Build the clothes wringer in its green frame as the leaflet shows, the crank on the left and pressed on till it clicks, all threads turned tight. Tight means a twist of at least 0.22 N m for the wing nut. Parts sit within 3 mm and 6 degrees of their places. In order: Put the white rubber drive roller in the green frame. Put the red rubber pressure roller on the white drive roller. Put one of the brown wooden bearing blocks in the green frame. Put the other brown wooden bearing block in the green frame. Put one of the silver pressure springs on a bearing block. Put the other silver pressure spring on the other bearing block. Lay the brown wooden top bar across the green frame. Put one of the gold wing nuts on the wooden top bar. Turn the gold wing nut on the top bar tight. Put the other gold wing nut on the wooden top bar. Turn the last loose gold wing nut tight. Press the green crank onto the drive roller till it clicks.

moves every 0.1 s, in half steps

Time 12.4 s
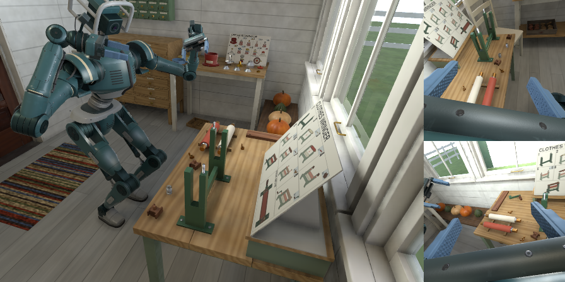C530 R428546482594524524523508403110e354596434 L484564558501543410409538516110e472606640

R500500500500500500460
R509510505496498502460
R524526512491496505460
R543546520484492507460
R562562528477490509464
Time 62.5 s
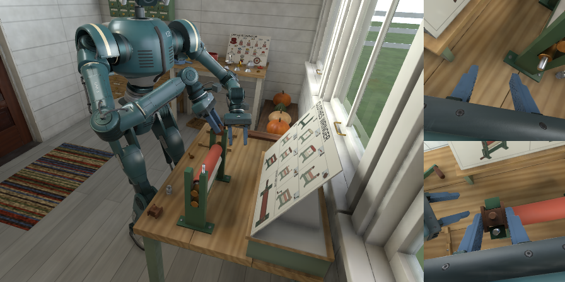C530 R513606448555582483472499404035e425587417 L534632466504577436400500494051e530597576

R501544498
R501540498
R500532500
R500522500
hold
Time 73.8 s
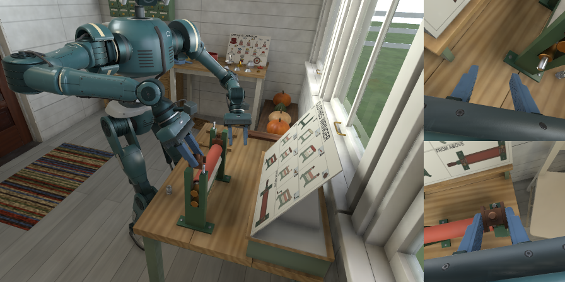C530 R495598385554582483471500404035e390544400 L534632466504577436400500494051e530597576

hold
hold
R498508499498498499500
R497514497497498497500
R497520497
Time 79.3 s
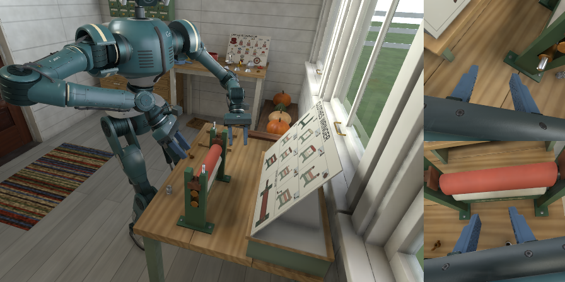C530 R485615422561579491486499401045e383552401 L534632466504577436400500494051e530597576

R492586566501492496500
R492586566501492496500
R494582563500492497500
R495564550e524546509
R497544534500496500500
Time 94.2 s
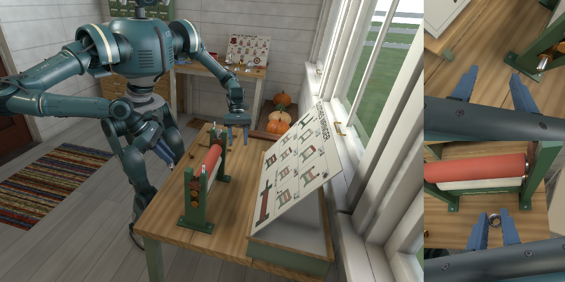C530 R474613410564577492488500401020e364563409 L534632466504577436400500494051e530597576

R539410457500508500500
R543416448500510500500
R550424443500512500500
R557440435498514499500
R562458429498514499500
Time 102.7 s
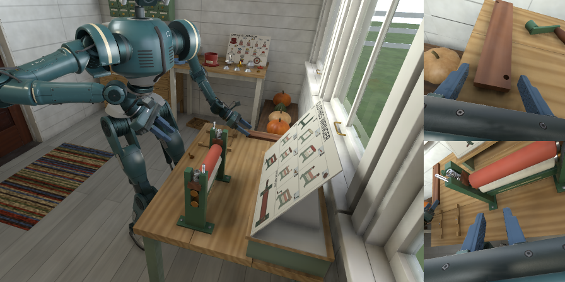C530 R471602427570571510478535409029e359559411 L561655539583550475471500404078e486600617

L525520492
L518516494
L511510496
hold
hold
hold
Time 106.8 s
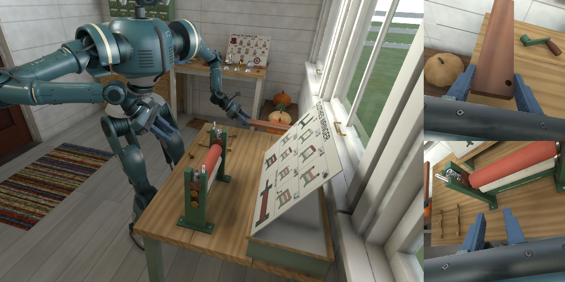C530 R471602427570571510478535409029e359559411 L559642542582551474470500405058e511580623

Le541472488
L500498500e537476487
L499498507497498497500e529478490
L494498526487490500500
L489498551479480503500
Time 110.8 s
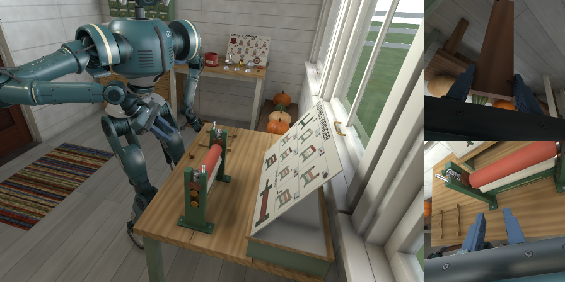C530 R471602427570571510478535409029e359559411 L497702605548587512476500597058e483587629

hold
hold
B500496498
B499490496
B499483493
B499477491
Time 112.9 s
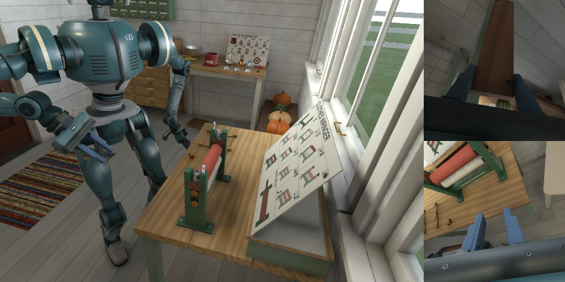C530 R430602395570571502467535412029e316559392 L476702569549587507487500599058e464587594

hold
hold
R500504500 L500502500
R500514500e500514500 L500512500e500514500
R500528500e500528500 L500526500e502528501
R500540500e500540500 L500540500e500540500
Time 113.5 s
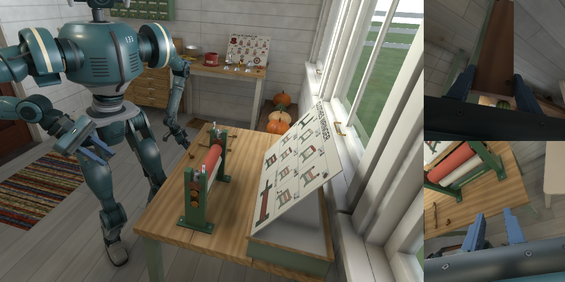C530 R430606395570571502467535412029e316562392 L476705569549587507487500599058e464590594

R500548500e500544500 L500548500e497546497
R500552500e500546500 L498552499e495550496
R500548500e500544500 L500546500e498546499
R500542500e500542500 L500540500e499542502
R500542500e500542500 L500540500e500540503
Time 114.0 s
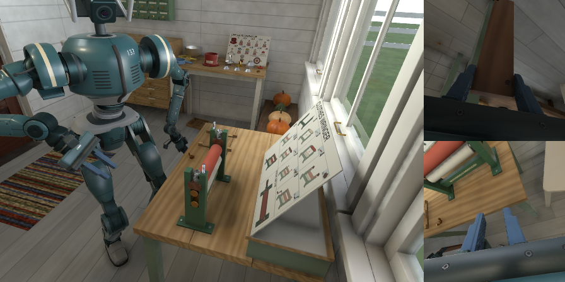C530 R430618395570571502467535412029e316573392 L476717569549587507487499599058e463602594

R500544500e500544500 L499544502e500544500
R500544500e499544502 L499542502e500542500
R500542500e499542502 L500540500e500540500
R498538499e500540500 L500538500e502538501
R500540500e500540500 L500540500e502540501
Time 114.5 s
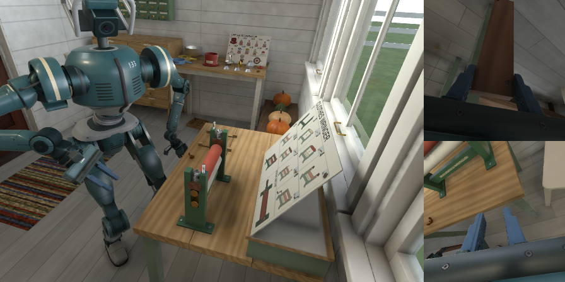C530 R430629395570571502467535412029e316585392 L476728569549587507487500599058e463614594

R500542500e500542500 L500542500e500542500
R500540500e500542500 L500540500e500540500
R500532500e500538500 L500530500e505534504
R500520500e500528500 L500516500e506520505
Le505508504
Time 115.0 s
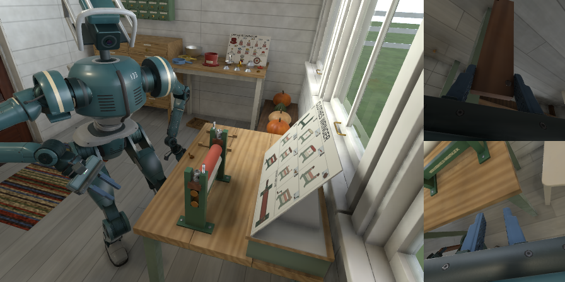C530 R430638395570571502467535412029e316595392 L476737569549587507487499599058e464623594

hold
R500500500
hold
hold
B498499500
B491495500
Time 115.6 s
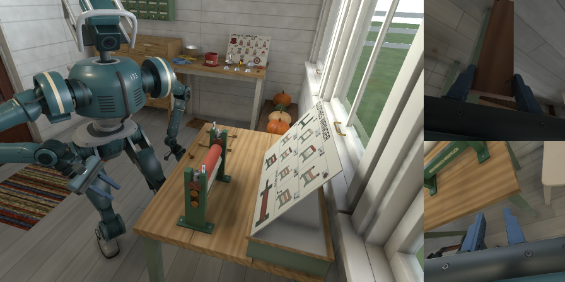C530 R430638395570571502467535412029e316595392 L476738569549587507487499599058e464623594

B481489500
B470482500
B460476500
B453471500
B448468500
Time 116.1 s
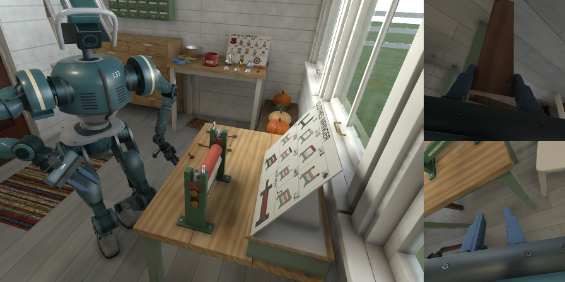C530 R408638402570571502467535412029e297595398 L454738575549587507487499599058e445623600

B445466500
B443466500
B445467500
B449469500
L500500500 B455473500
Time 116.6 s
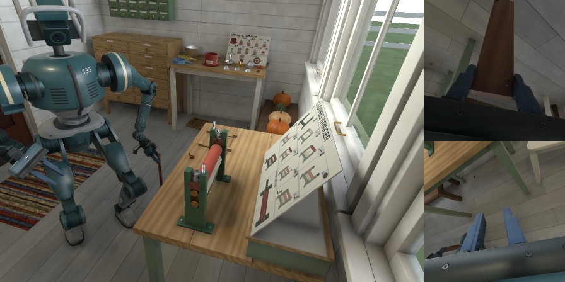C530 R378638410570571502467535412029e265595407 L424738584549587507487500599058e413623609

B462477500
B471483500
B482489500
B493496500
hold
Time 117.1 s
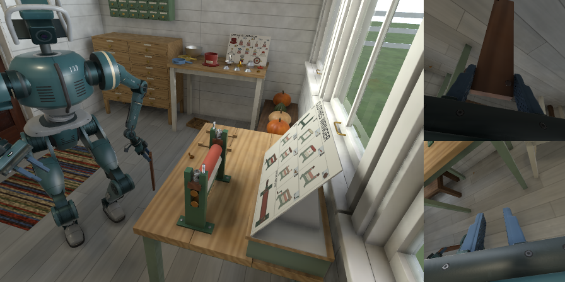C530 R363638415570571502467535412029e250595412 L409738588549587507487499599058e398623614

hold
hold
hold
L516496484500502497500
L532494467499506494500
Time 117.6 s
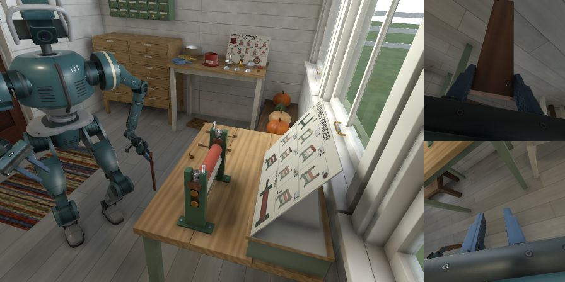C530 R364638415570571502467535412029e250595411 L412737586550586506488500599058e398623614

L551492448499510492500
L558492439499512492500
L566490433499512492500
L566490433499512489500e527516481
L565488432499512489500
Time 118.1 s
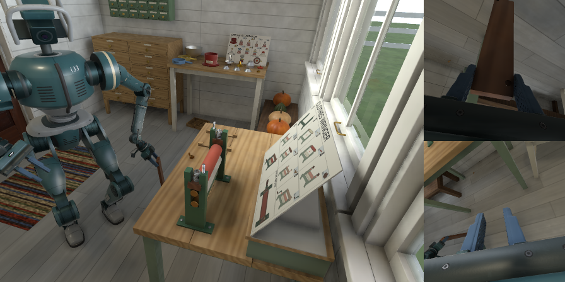C530 R364638415570571502467535412029e250595412 L427735570558582500499501600058e403627610

L565490432499514489500
L565490432498514490500
L563490433498512490500
L563488433500512490500e524518471
L563490433500512490500
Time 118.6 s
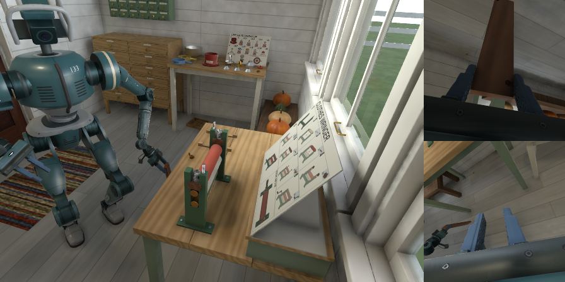C530 R364638415570571502467535412029e250595412 L444733551564576492511501599058e409632603

L565490434498512490500
L563490433498512490500
L565488434499512489500
L568486437499512489500
L573482441497512487500e527514465
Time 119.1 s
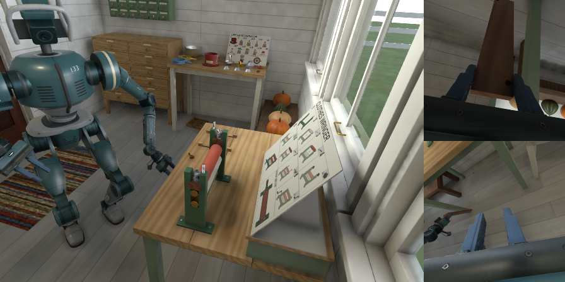C530 R364638415570571502467535412029e250595412 L462730534570570484522501598058e413637594

L577480445499508486500e528512463
L582478451498506483500e524512462
L585474457496506483500
L588470464496504483500
L591468469495502481500
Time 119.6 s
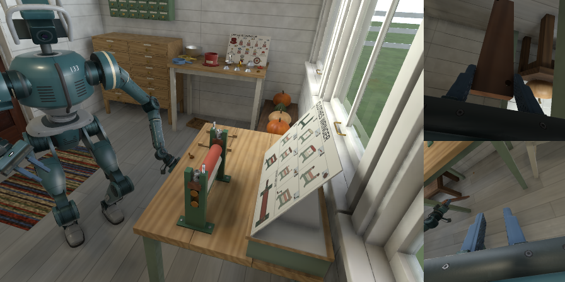C530 R364638415570571502467535412029e250595412 L484724522578558478527500596058e419640585

L593466473495500481500
L593466476495500481500
L590466476495500481500
L585470479495500481500e524506452
L567474483497500485500
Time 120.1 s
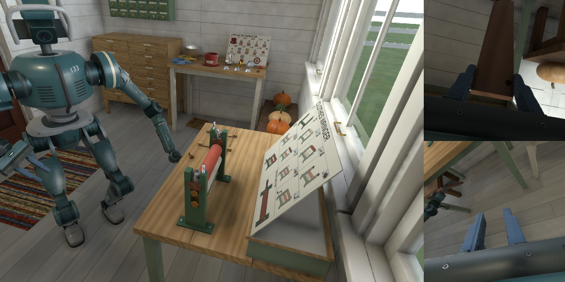C530 R364639415570571502467535412029e250595412 L508716515587543476527500596058e424642573

L546482489498500490500
L521492494
hold
L500498500500500497500
hold
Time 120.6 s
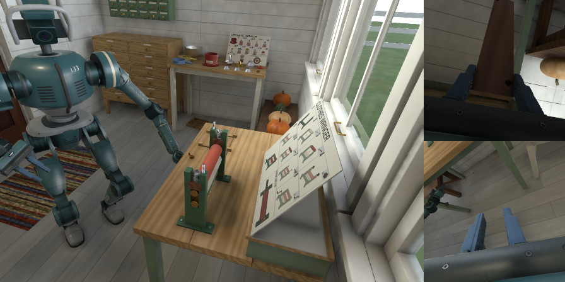C530 R364638415570571502467535412029e250595412 L512714514588540475527500596058e426643569

hold
hold
Le488508498
Le476516498
Le470522496
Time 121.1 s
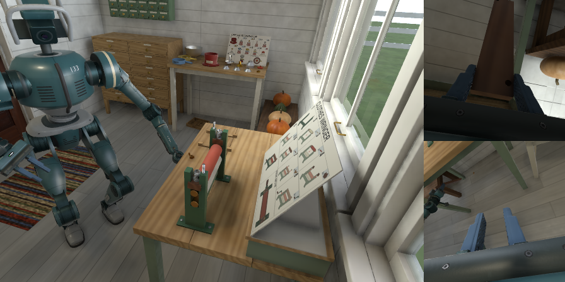C530 R364638415570571502467535412029e250595412 L512714514588540475527500596058e424644569

Le470522493
L497500500e469522490
Le471520489
Le469520487
hold
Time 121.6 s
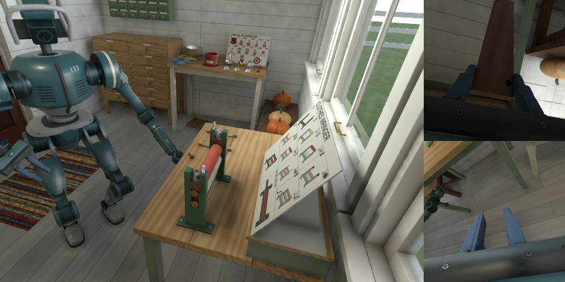C530 R364638415570571502467535412029e250595412 L512715514588540475527500596058e416650566

hold
L500498500
hold
hold
hold
R500504500 L500500500
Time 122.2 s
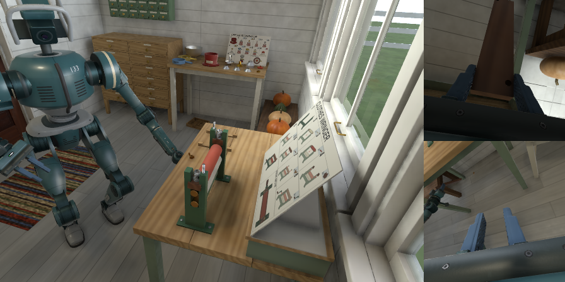C530 R364638415570571502467535412029e250595412 L512715514588540475527499596058e415650566

R500512500e500512500 L500508500e496514499
R500522500e500522500 L498520499e494526501
R500532500e500534500 L498532499e496536502
R500538500e500540500 L500538500e500540500
R500548500e500544500 L500546500e501544496
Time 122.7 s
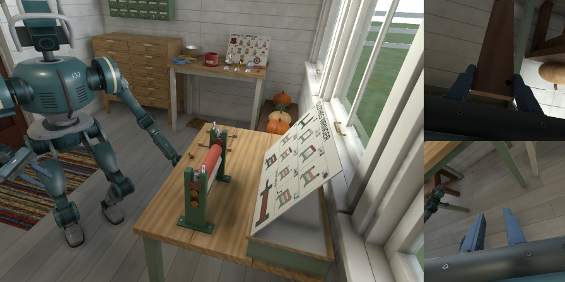C530 R364646415570571502467535412029e250602411 L512723514588540475527499596058e415657565

R500554500e500546500 L500552500e502544491
R500548500e500544500 L500548500e499544494
R500546500e500544500 L500544500e500544497
R498544499e499544502 L500542500e500542500
R498542499e499542502 L500538500e499542502
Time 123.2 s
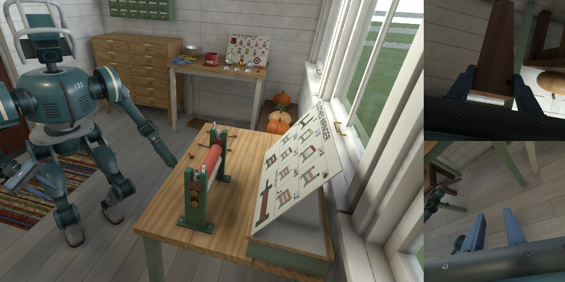C530 R364659415570571502467535412029e250614412 L512736514588540475527499596058e415669564

R500540500e500540500 L500538500e499542502
R499540502e500540500 L500538500e499542502
R500542500e500542500 L500540500e500542500
R500540500e500542500 L500538500e499542502
R500542500e500542500 L500540500e499542502
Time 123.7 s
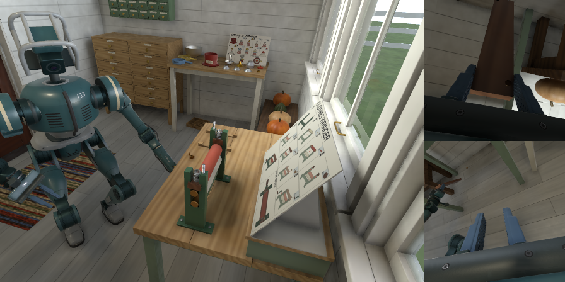C530 R364669415570571502467535412029e250624412 L512745514588540475527499596058e415680564

R500542500e500542500 L500542500e500542500
R500540500e500542500 L500540500e500542503
R500542500e500544500 L500540500e499544502
R500544500e500544500 L500540500e499544502
R500544500e500544500 L498542499e499542502
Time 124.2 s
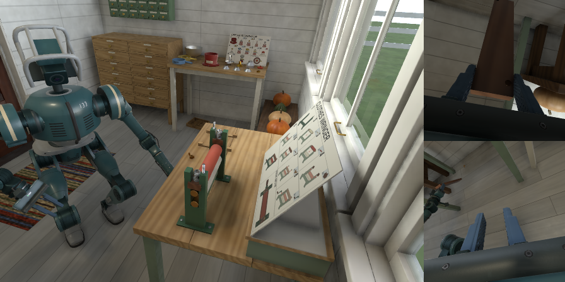C530 R364682415570571502467535412029e250636412 L512758514588540475527500596058e415691564

R500542500e500542500 L500540500e499542502
R499542502e500542500 L500540500e499542502
R500542500e500542500 L500540500e499542502
R500540500e500542500 L500538500e499542504
R500532500e500540500 L500532500e498542509
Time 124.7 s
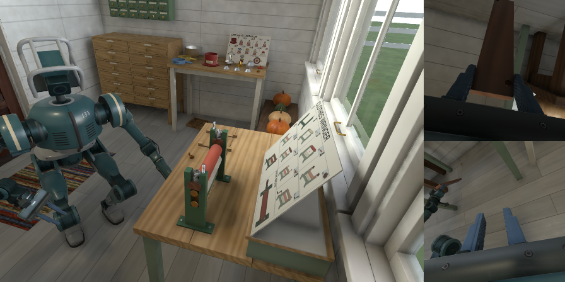C530 R364692415570571502467535412029e250647412 L512768514588540475527500596058e415702564

R500522500e500530500 L500520500e497534510
R500512500e500516500 L500508500e498518506
R500504500 L500500500
hold
hold
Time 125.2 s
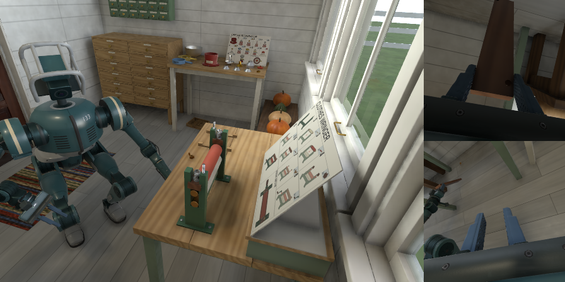C530 R364695415570571502467535412029e250651411 L512771514588540475527499596058e415707566

hold
B503502500
B511507500
B522513500
B533520500
B541525500
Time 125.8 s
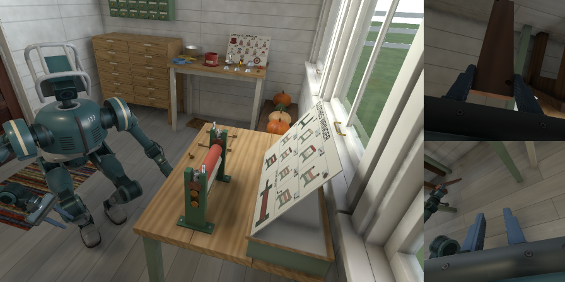C530 R373695412570571502467535412029e259651409 L521770511588540475527500596058e424707563

B548530501
B553532501
B556534501
B556534500
B554534500
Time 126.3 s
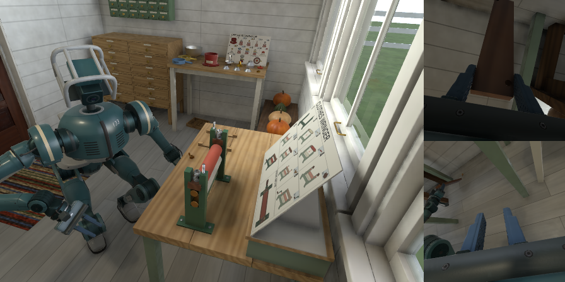C530 R404695403570571502468535412029e291651400 L552771503588540475527500596058e455707554

B550531500
B545527500
B537522500
B527517501
B516510501
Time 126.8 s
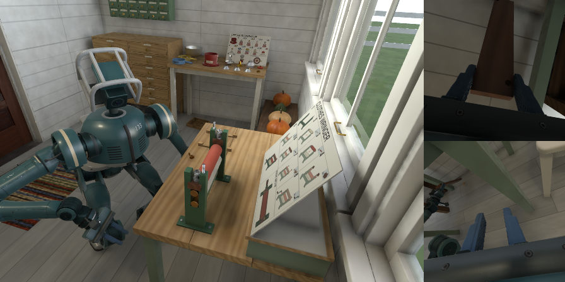C530 R429695396570571502468535412029e316651393 L577771496588540476527500596058e480707547

B506504500
hold
hold
hold
hold
L500500500
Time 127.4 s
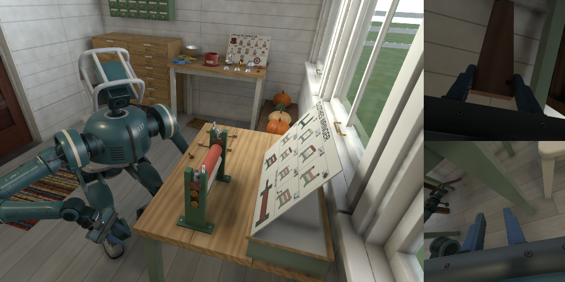C530 R431695396570571502468535412029e317651392 L579771495588540476527500596058e481707547

L502508494
L503516487
L503518484
L500520487
L499520492
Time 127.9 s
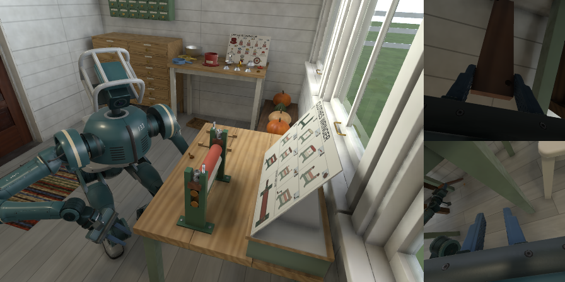C530 R431695396570571502468535412029e318651392 L580775493589540475527500596058e483707541

L498518496
L500518497
L498518499
L498516499
L497514500
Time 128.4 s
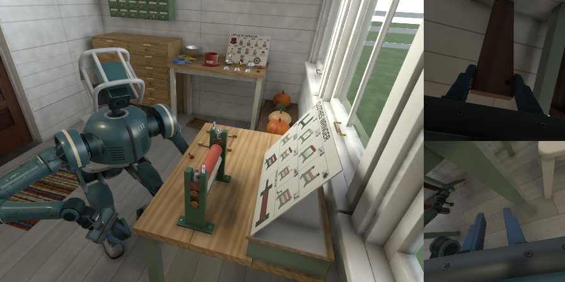C530 R431695396570571502468535412029e318651392 L579780492588540475527500596058e486706536

hold
L500502500
hold
hold
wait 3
L497496500
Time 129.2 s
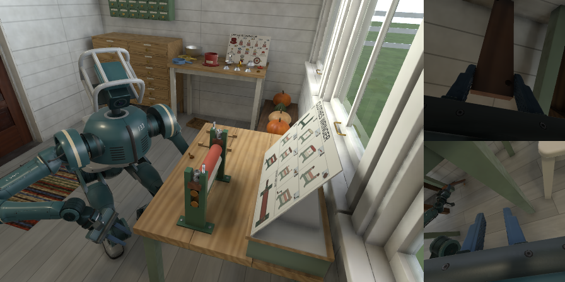C530 R431695396570571502468535412029e318651392 L579781492588540476527500596058e486706534

hold
hold
hold
L502500501
L500502500
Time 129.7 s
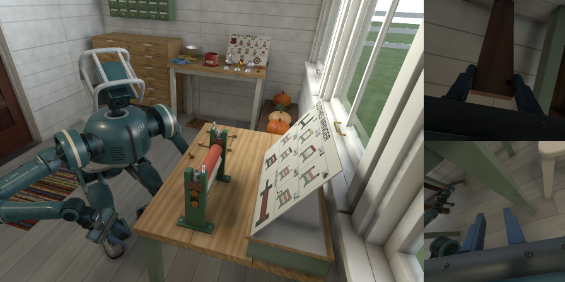C530 R431695396570571502468535412029e318651392 L579781492588540476527500596058e486706535

L500502500
L498502499
L500502500
L500502500
L500502500
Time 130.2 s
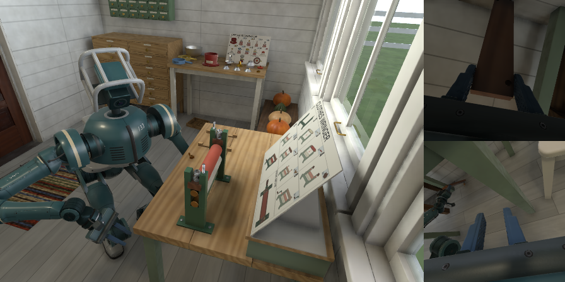C530 R431695396570571502468535412029e318651392 L579782492588540475527500596058e487706533

L500504500
L500504500
L500502500
L500502500
L498504499
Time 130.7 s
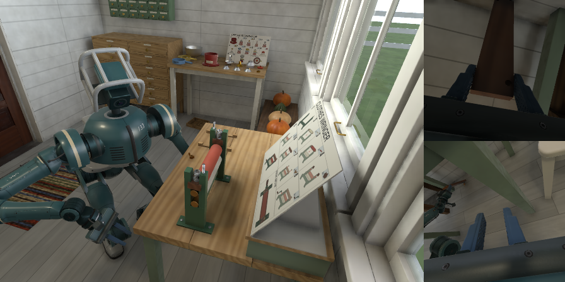C530 R431695396570571502468535412029e318651392 L579783492588540476527500596058e487705531

L498504499
L500504500
hold
hold
hold
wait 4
